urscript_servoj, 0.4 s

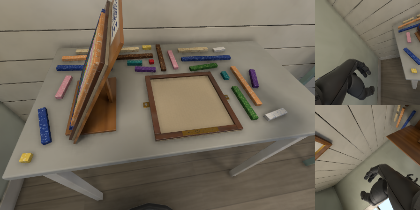R joints 110 61 -63 99 -25 21 -57, 541 -183 1335, 18 55 82, 55 63 -55, 33, tips 15 23 124, 23 71 126, 6 71 125, -10 40 66, -21 39 60. L joints 126 95 -61 132 91 -113 55, 311 413 1037, 0 0 -100, -91 -42 0, 34, tips 15 -22 124, 24 -71 125, 6 -71 125, -10 -40 66, -22 -39 60. Torso joints 161. Base. Head -16 41. Camera 170 -22 1232, 59 -21 -78, -27 -96 5
servoj([1.9201, 1.0727, -1.1067, 1.7298, -0.4426, 0.3741, -0.9958]) # right
rq_move(166) # right
set_thumb([0.015, 0.023, 0.124]) # right
set_index([0.023, 0.071, 0.126]) # right
set_middle([0.006, 0.071, 0.125]) # right
set_ring([-0.010, 0.040, 0.066]) # right
set_little([-0.021, 0.039, 0.060]) # right
servoj([2.1949, 1.6501, -1.0635, 2.2991, 1.5943, -1.9642, 0.9664]) # left
rq_move(165) # left
set_thumb([0.015, -0.022, 0.124]) # left
set_index([0.024, -0.071, 0.125]) # left
set_middle([0.006, -0.071, 0.125]) # left
set_ring([-0.010, -0.040, 0.066]) # left
set_little([-0.022, -0.039, 0.060]) # left
set_torso([0.161])
set_base([0.000, 0.000, 0.0000])
set_head([-0.2751, 0.7107])

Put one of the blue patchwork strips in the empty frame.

servoj([1.8968, 1.0656, -1.0964, 1.7216, -0.3739, 0.2740, -0.9051]) # right
rq_move(165) # right
set_thumb([0.015, 0.022, 0.124]) # right
set_index([0.023, 0.071, 0.125]) # right
set_thumb([0.015, -0.022, 0.125]) # left
set_index([0.024, -0.071, 0.126]) # left
set_middle([0.007, -0.071, 0.126]) # left
set_little([-0.021, -0.039, 0.059]) # left
